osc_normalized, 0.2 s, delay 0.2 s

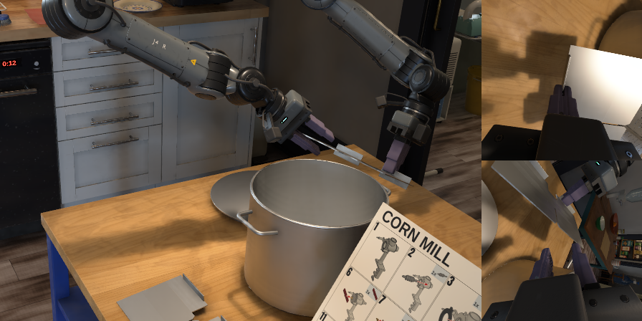R 365 36 219, 48 65 -58, 45 38 81, 32. L 435 218 127, 1 -50 -87, -6 -86 50, 1. Base. Camera 1124 -1005 805, -61 65 -45, 70 71 6

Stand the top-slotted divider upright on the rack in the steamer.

[-0.068, 0.065, -0.041, -0.007, -0.141, 0.241, 0.32, 0.000, 0.000, 0.000, 0.000, 0.000, 0.000, 0.99, 0.000, 0.000, 0.000]
